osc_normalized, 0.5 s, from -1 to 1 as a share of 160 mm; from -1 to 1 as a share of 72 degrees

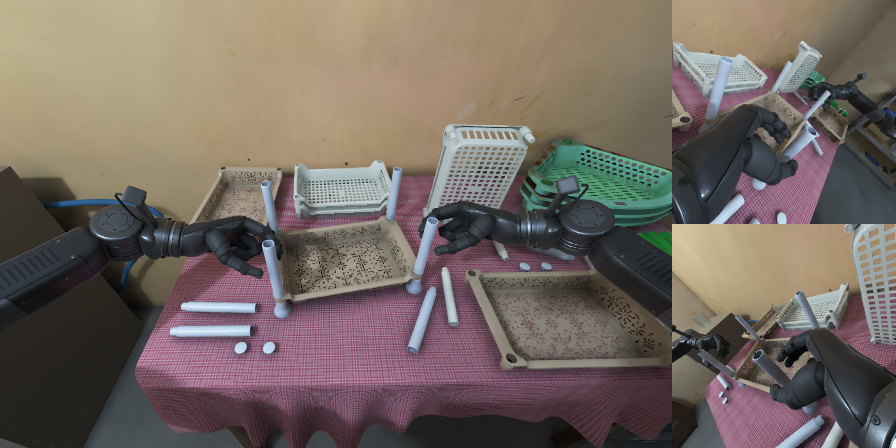R 551 -176 140, -31 87 -38, 94 34 0, 34, tips 14 22 124, 24 71 125, 6 71 126, -10 40 66, -22 39 59. L 500 118 139, -47 -80 -38, -86 51 0, 33, tips 15 -23 124, 23 -71 125, 6 -71 126, -9 -40 66, -21 -39 60. Base. Head 0 31. Camera 172 0 513, 75 0 -66, 0 -100 0

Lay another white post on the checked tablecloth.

[-0.015, 0.042, -0.008, 0.000, 0.000, 0.000, 0.36, 0.005, 0.020, 0.000, 0.000, -0.013, 0.000, 0.000, -0.019, 0.000, 0.000, 0.000, 0.000, 0.000, 0.000, 0.000, -0.022, -0.037, -0.008, 0.000, 0.000, 0.000, 0.38, -0.001, -0.020, 0.000, 0.000, 0.014, 0.000, 0.000, 0.020, 0.000, 0.000, 0.000, 0.000, 0.000, 0.000, 0.000, 0.000, 0.000, 0.000, 0.000, 0.000]
